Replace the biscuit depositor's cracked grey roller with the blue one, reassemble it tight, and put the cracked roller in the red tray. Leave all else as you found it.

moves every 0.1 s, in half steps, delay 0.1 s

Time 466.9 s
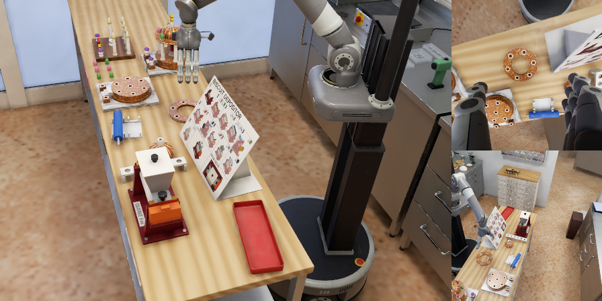C539 R475766712500600500504500400152t500408676i530590678m500590678r470590678e559651688

hold
Ri500503499r500503499
Ri500513494r500513494
Ri500520490r500520490
Ri500528483r500528483
Ri500521485r500521485
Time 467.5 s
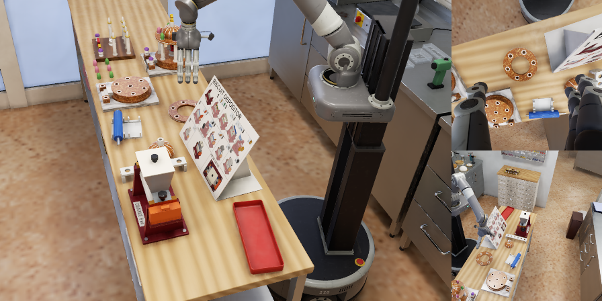C539 R475766712500600500504500400152t500408676i530602673m500590678r470602673e559651688

Ri500511491r500511491
Ri500505496r500505496
hold
Rt500501500i500507494m500499500r500507494
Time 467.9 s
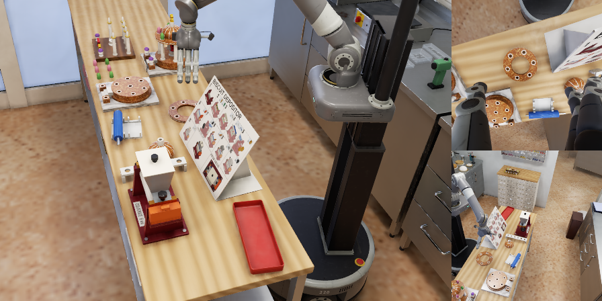C539 R475766712500600500504500400152t500407676i530619662m500590678r470619662e559651688

R498498495502506501500t500509500m500491500
R494494489504514501500t500512500m500488500
R491488479505526504500t500511499m500489499
R487484473507536505500t500509499m500490499
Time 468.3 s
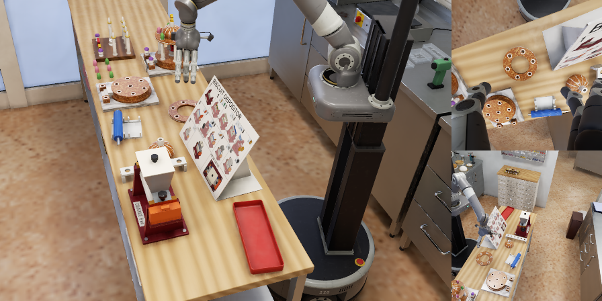C539 R474765711499600502496502400139t500417677i530624657m500579679r470624657e559650686

R485482466509544505500t500507500m500489500
R483480461510550506500t500507500m500488500
R480480458510552508500t500507500m500488500
R479478460510552508500t500507500m500488500
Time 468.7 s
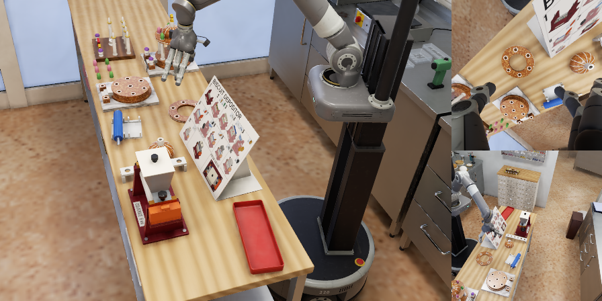C539 R470761703496600509460507408117t500426676i530625657m500566678r470625657e559649678

R479478460510552506500t500508500m500488500
R479480460510554506500t500508500m500488500
R479480460510554506500t500509500m500488500
R479478460512552507500t500509500m500488500
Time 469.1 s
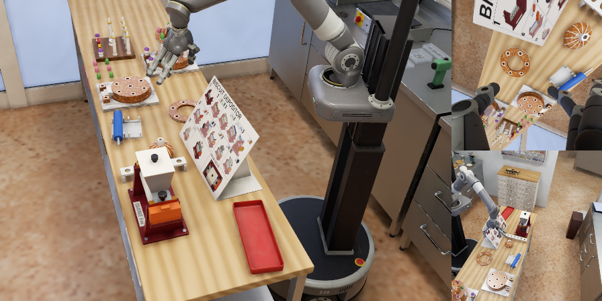C539 R465756694497598518426510433094t500434676i530625657m500551678r470625657e558650667

R479478460512552507500t500510499m500488500
R479480460510552506500t500510500m500488500
R479480460510552508500t500510500m500488500
R478480462510552508500t500510500m500495500
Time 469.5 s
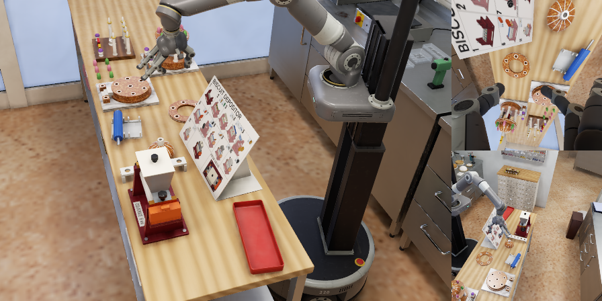C539 R461751685501596527405509470069t500445676i530625657m500537678r470625657e555655657

R479480460510552506500t500511500m500495500
R477480459510552506500t500512500
R478482463510548506500t500512500
R482484469509544505500t500512500
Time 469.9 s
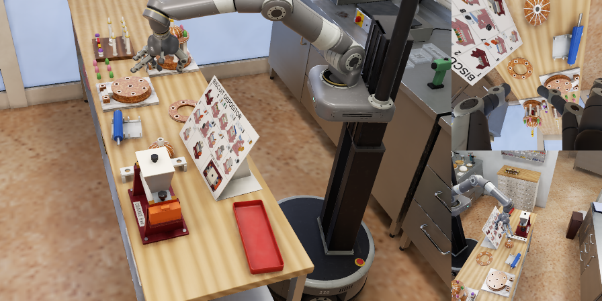C539 R456746676508594533401504511051t500457676i530625657m500531678r470625657e549664649

R488488476507534505500t500505499i500499501m500492498r500499501
R493494484504520501500t500514496i500496503m500476492r500496503
R497496492502512501500t500505499i500499500m500495499r500499500
R497496497500508500500t500501501i500502498m500509503r500502498
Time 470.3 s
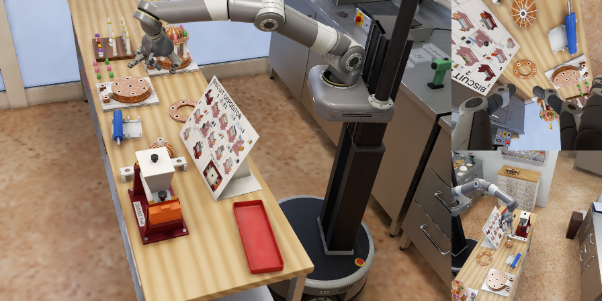C539 R454744672513593535406500533025t500469674i530622660m500517674r470622659e544673646

hold
R500500500500500500500t500498501m500509502
hold
hold
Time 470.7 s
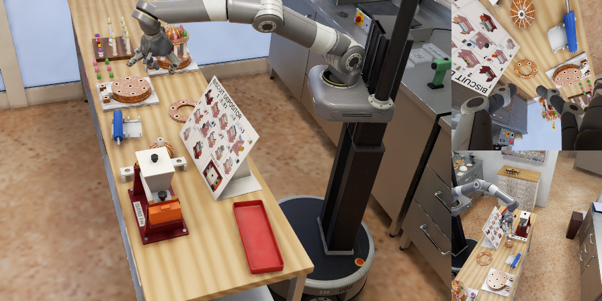C539 R453744671514593535407500536039t500467676i530625656m500530678r470625656e543674646

hold
B501500503
B505500512
B509500525
R498502495 B513500537
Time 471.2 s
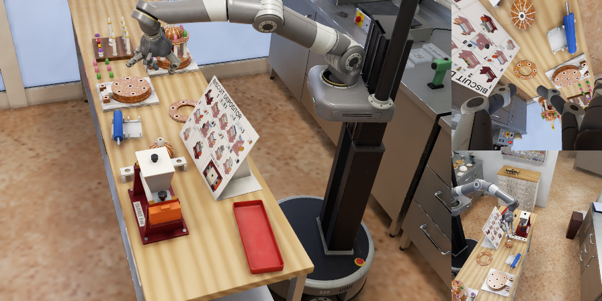C539 R453743669513593535406500534040t500467676i530625656m500531678r470625656e542674645

B517501547
B521501557
R499500497 B524501564
R499500497 B525502569
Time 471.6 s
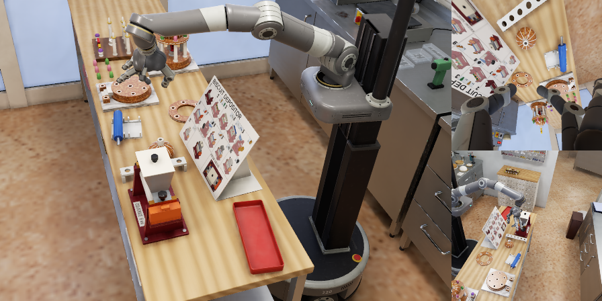C539 R448744641508593536402500521040t500467676i530625656m500531678r470625656e540674631

B527502574
B527502573
R500500500 B527502574
B527502572
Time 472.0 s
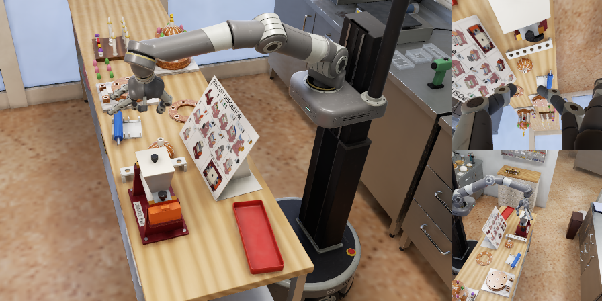C539 R449744598500593538400500498040t500467676i530625656m500531678r470625656e541675609

B525502567
B522501561
B519501552
R499498504 B516501543
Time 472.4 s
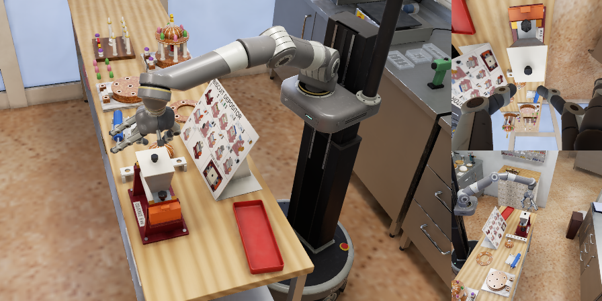C539 R458744558492593537403500477040t500467676i530625656m500531678r470625656e546675588

R499500504 B512501533
B508500521
B504500509
R498498506
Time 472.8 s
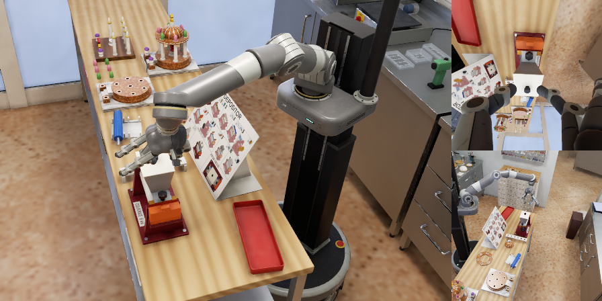C539 R466744540488593536406500467040t500467676i530625656m500531678r470625656e550675579

hold
hold
R501500498
hold
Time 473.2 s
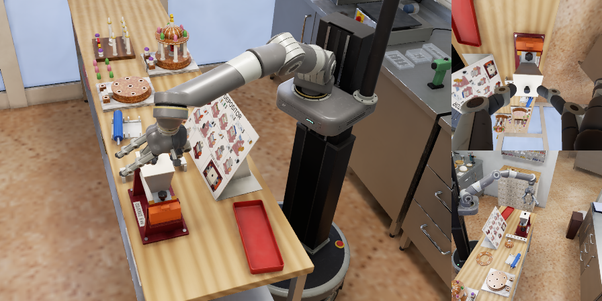C539 R465744540488593535406500467040t500467676i530625656m500531678r470625656e550674579

hold
R500512500
R503526499
R503540497500498500500
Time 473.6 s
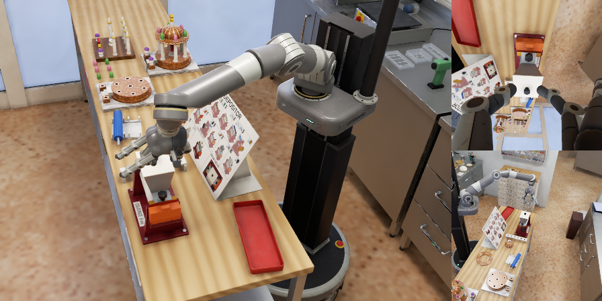C539 R465746540488593535406500467040t500467676i530625656m500531678r470625656e550675579

R501548496
R501548496
R500540500
R500528500
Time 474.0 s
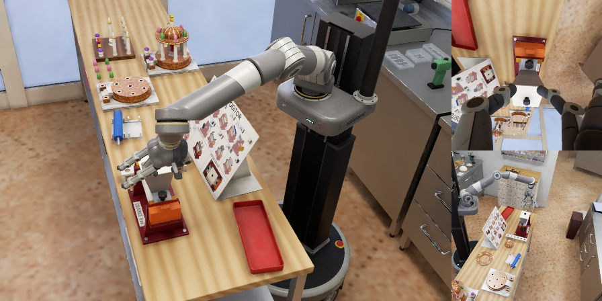C539 R466755539488593536406500466040t500467676i530625656m500531678r470625656e550677577

R502518501
R500512500
R500508500
hold
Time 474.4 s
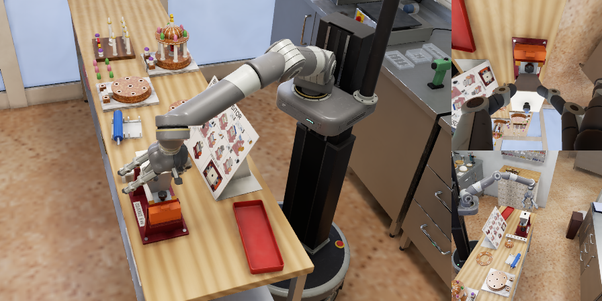C539 R466760539487593535406500466040t500467676i530625656m500531678r470625656e550678576

hold
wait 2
R497514503
R492528505
R488542508500502500500
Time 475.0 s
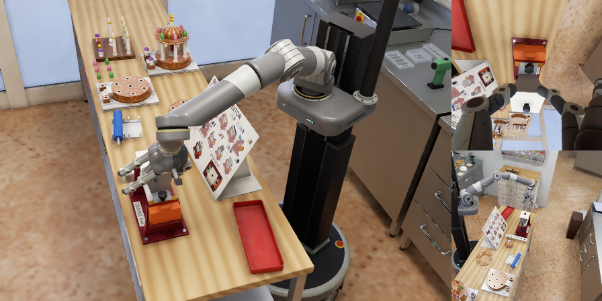C539 R466761539487593535406500466040t500467676i530625656m500531678r470625656e550678576

R487552510
R490554509
R494548504
R497542501
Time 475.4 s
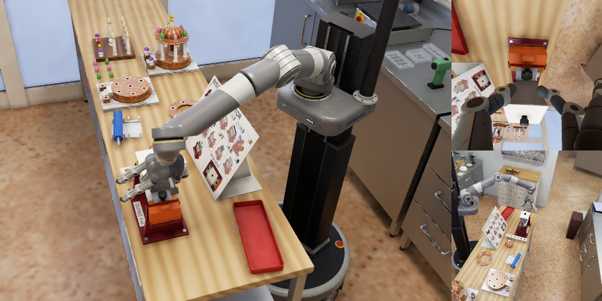C539 R463772541488593536406500467040t500467676i530625656m500531678r470625656e547683575

R499532502
R500524500
R500518500
R500512500
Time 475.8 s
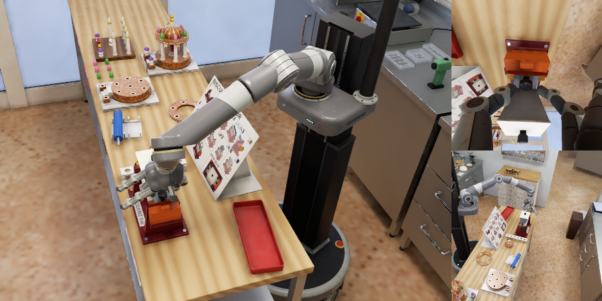C539 R463780541488593536406500467040t500467676i530625656m500531678r470625656e546686574

R500506500
R500502500
hold
R500500500
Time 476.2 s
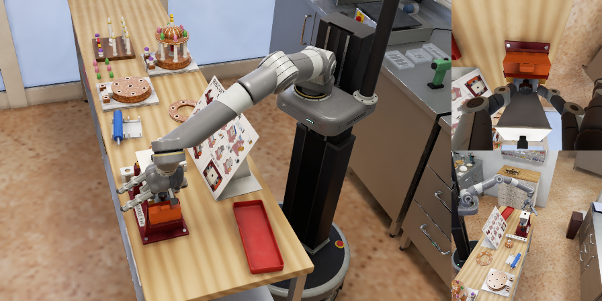C539 R463781541488593535406500467040t500467676i530625656m500531678r470625656e546687574

hold
R501500496500502500500
R508500479
R507500464
R481502467
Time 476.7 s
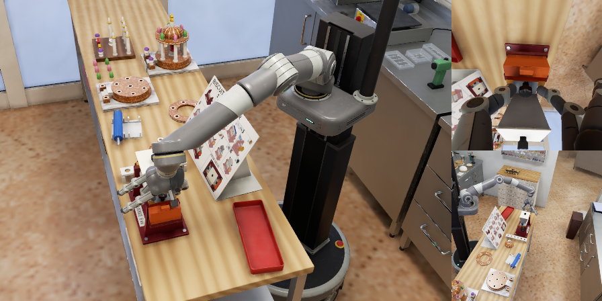C539 R464781539488593535405500468040t500467676i530625656m500531678r470625656e546688573

R449502482
R463502512
R497500540499500502500
R490500554t500504500
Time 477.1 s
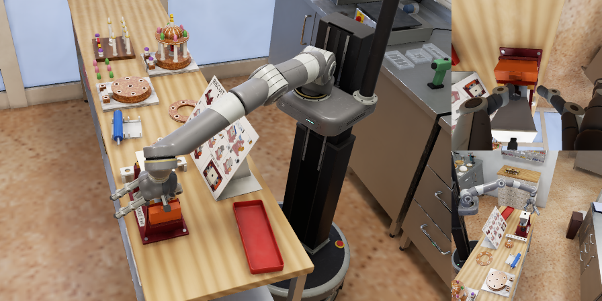C539 R459782534489593535405501468044t500464676i530625656m500531678r470625656e540697573

R457500550t500505500
R466502543
R516504536t500515498
R566498523t500514498
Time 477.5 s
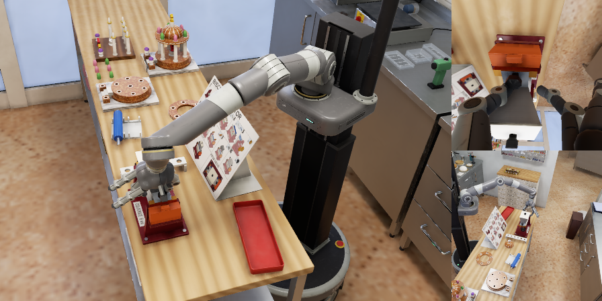C539 R456782545488593535405500468045t500463677i530625656m500531678r470625656e541690576

R583494517t500506499
R547498495t500499500
R500502466t500497500
R506502451t500497500m500494498
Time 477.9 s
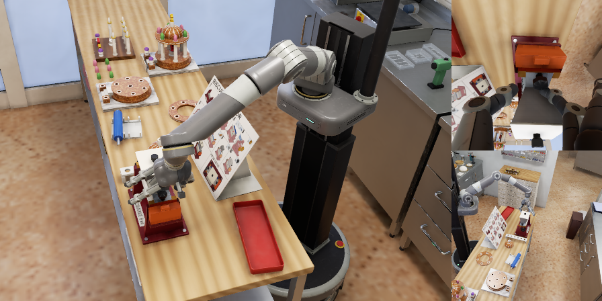C539 R468781547487593535405499469042t500470676i530625656m500535679r470625656e551679575

R538502457t500498500
R524500466m500491498
R474500468m500485497
R431502478m500488498
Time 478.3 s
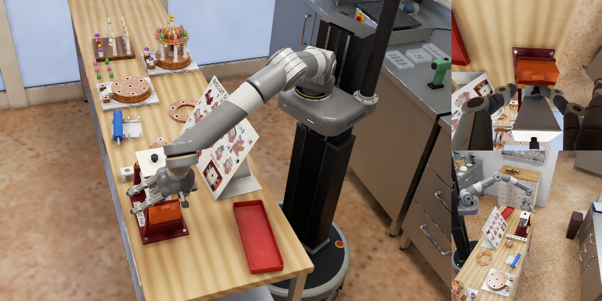C539 R470781538487593535405499468042t500468676i530625656m500533678r470625656e551683572

R422504485m500498500
R452500503m500502501
R492498531m500504501
R496500550
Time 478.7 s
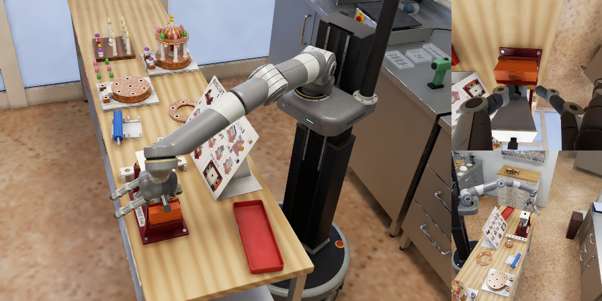C539 R459781534489593535405500468040t500464676i530625656m500528677r470625656e540697573

R465498553t500504500
R459500544
R500502539t500513498e523462500
R554502527t500515497
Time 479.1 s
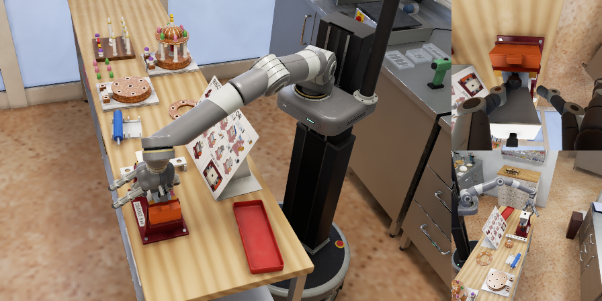C539 R456782545488593535405500468046t500461677i530625656m500530678r470625656e540691576

R583496517t500507498
R561496502t500501500
R512500475t500498501
R500502455t500497501m500493499
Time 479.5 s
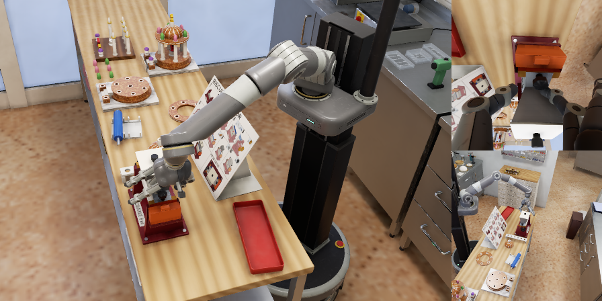C539 R468781548487593535405499468044t500470675i530625656m500537679r470625656e552679575

R528502455m500492498
R533500464m500491498
R491500467m500485497
R444502472m500485497
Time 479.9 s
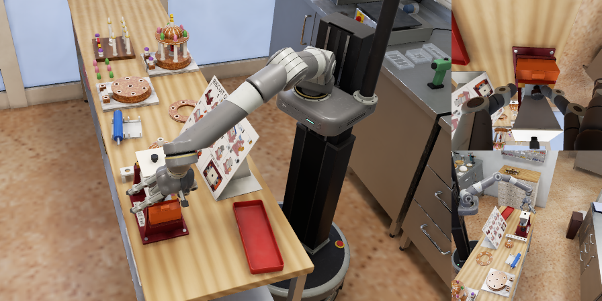C539 R471781539487593535405499468048t500468676i530625656m500539679r470625656e552683572

R421504482m500496499
R437502497m500502501
R481498521m500504501
R499500547
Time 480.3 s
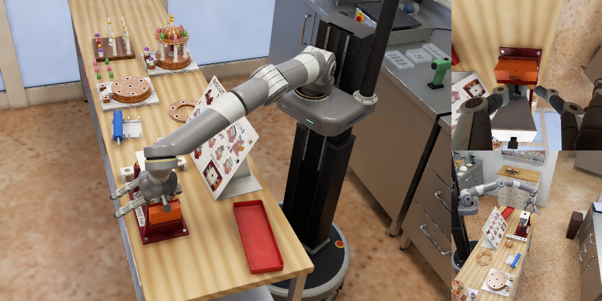C539 R459781534489593535405500468041t500464676i530625656m500528677r470625656e540697573

R477500553t500504499
R454500547t500506499
R482502540t500511498
R527502525t500516498
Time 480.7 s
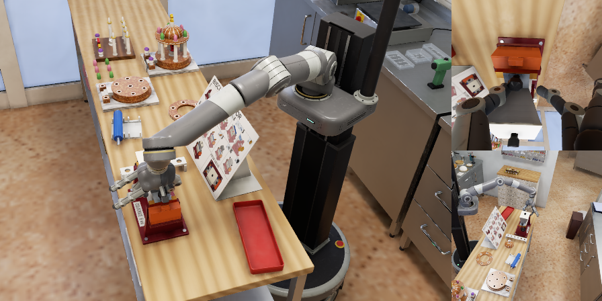C539 R456781544488593535405500468049t500458677i530625656m500530678r470625656e541692575

R545498496t500511498
R529496479t500502500
R511500478t500498500
R504502484t500496501
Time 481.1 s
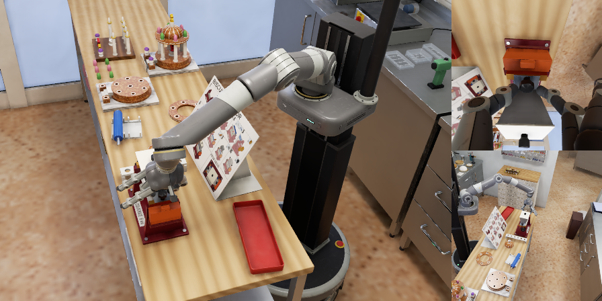C539 R463781543487593535405499468036t500471675i530625656m500530678r470625656e546685575

R504500491
R501500498
hold
hold
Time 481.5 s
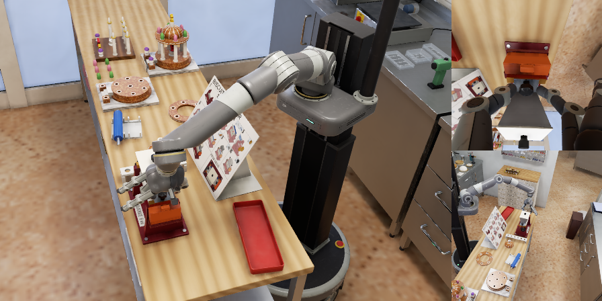C539 R463781541488593535405500468039t500468676i530625656m500530678r470625656e546686574

R507498481
R510498463
R479500466
R446502484
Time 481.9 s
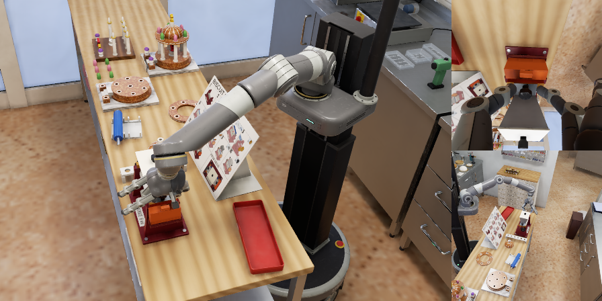C539 R464781537488593535405500468039t500467676i530625656m500530678r470625656e546689573

R463502513501500498500
R497502540
R490502554t500504499
R457500550t500505499
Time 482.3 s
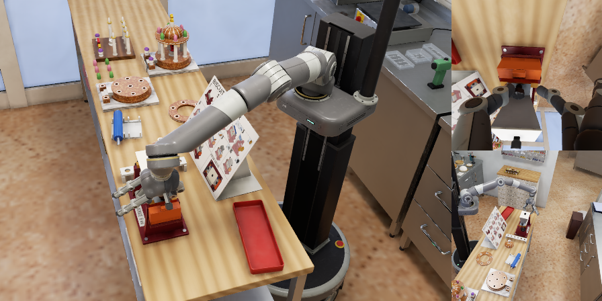C539 R461781537489593536405501468044t500463676i530625656m500530678r470625656e542694574

R467502541t500508499
R516502536t500515498
R566500523t500513498
R583494517t500505499
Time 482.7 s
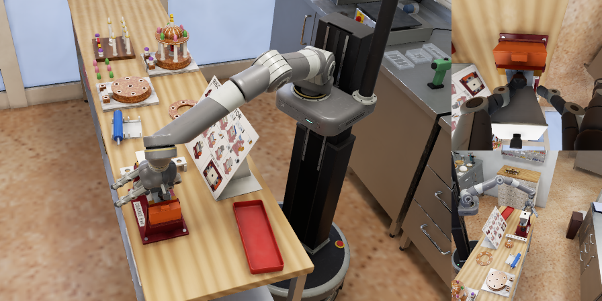C539 R460782547489593536405501468039t500468676i530625656m500530678r470625656e543687576

R547498495t500499500
R500502466t500497501m500498500
R504502452m500494499
R537502459m500493499
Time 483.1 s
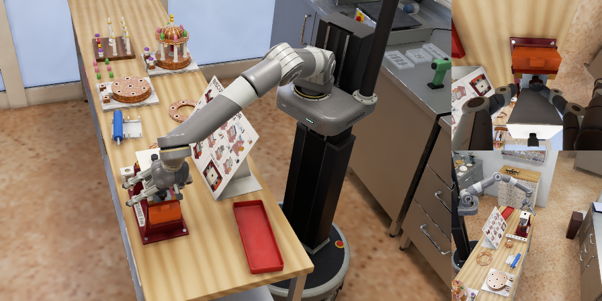C539 R466781544488593536405500469043t500469676i530625656m500536679r470625656e550681575

R524500466m500491498
R476500467t500499500m500484497
R434502477m500486497
R422504485m500497500
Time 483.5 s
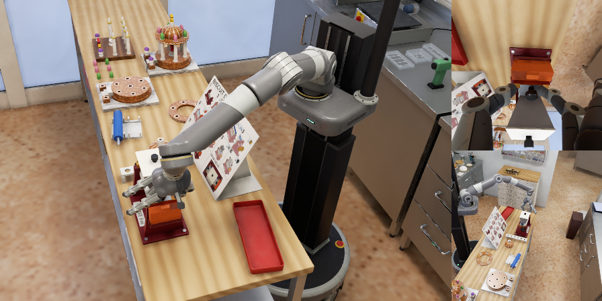C539 R468780537487593536405500468040t500468676i530625656m500531678r470625656e548687572

R452502503m500502501
R492500531m500504501
R496500550
R463500550t500505499
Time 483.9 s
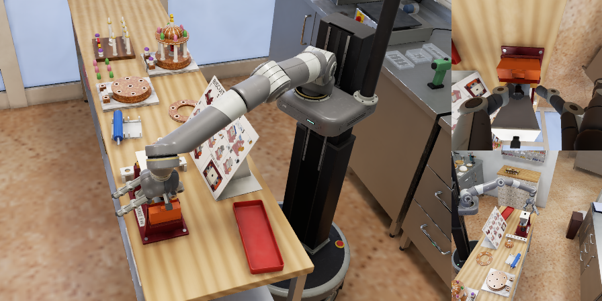C539 R460781536489593536405501468041t500464676i530625656m500529678r470625656e541694574

R460500542t500507499
R501502537t500514498e525458501
R554502527t500515498
R583496519t500507499
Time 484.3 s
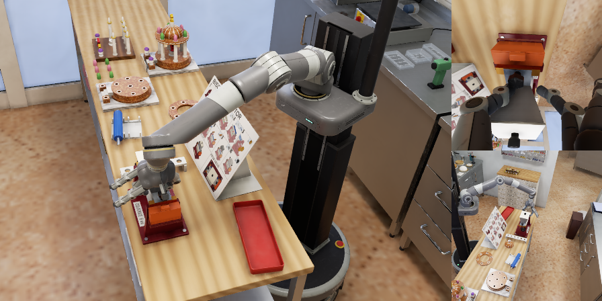C539 R457781546489593536405501468042t500465676i530625656m500530678r470625656e542688576

R561496504t500501500
R510500474t500497500
R498502454
R528502455m500495499
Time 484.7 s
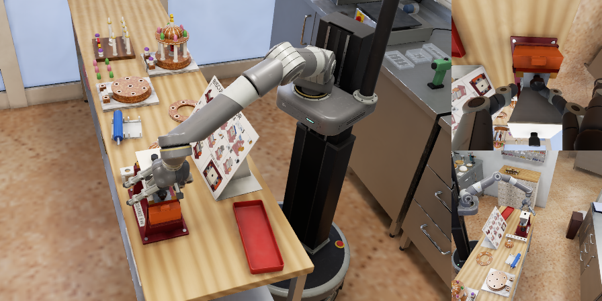C539 R467781545488593536405500468042t500470675i530625656m500535679r470625656e550680575

R533500464t500498500
R492500465m500486497
R444502472m500484497
R424504481m500494499
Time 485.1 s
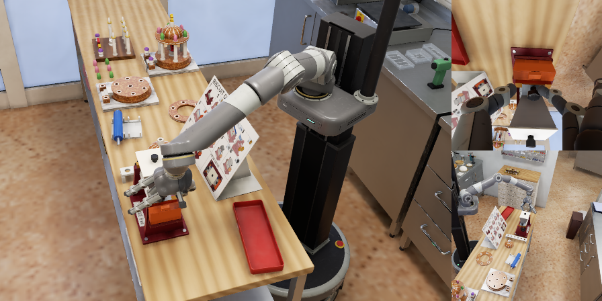C539 R468780537488592536405500468040t500467675i530625656m500530678r470625656e550685572

R437502497m500501500
R481500521m500503501
R499500547t500504500m500503501
R475500553t500505500
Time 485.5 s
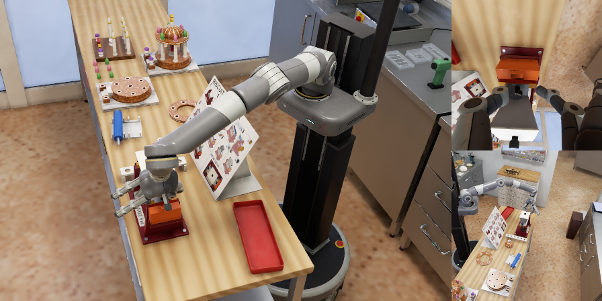C539 R460781535489593536405501468042t500464676i530625656m500529677r470625656e541696573

R454500547t500506500
R483502538t500511499m500501500
R529502524t500515498
R546498497t500511498
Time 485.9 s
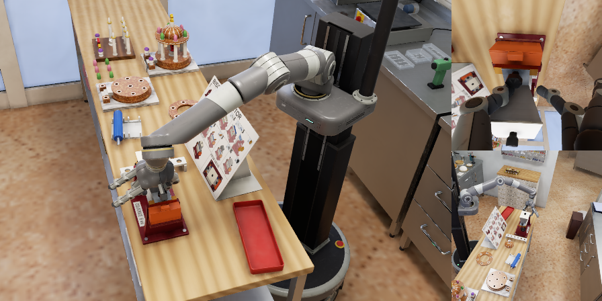C539 R457781546489593536405501468041t500466676i530625656m500530678r470625656e541689576

R529496479t500502499
R509502478t500498500
R504502484t500496501
R505498493
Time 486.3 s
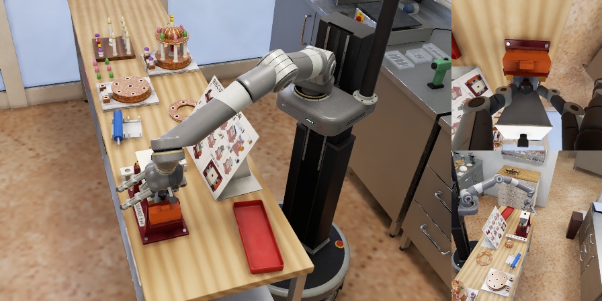C539 R463781542488593536405500468037t500470675i530625656m500531678r470625656e546685574

hold
hold
Rt500499500
R500500500
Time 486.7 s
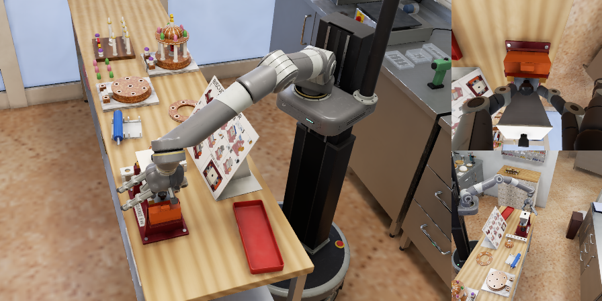C539 R463781542488593536405500468039t500468676i530625656m500531678r470625656e546686574

R502500494
R507500477
R505500465
R486502486
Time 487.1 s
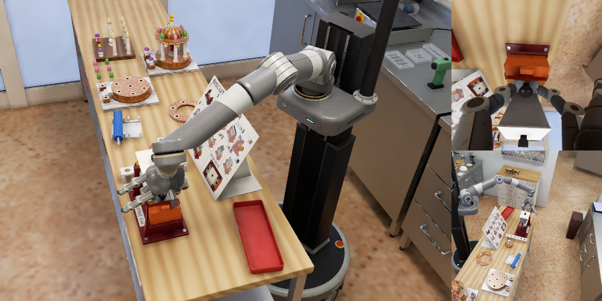C539 R464781538488593536405500468040t500467676i530625656m500531678r470625656e546687573

R470502512498500499500
R475500520
R488500521
R489500517t500505499
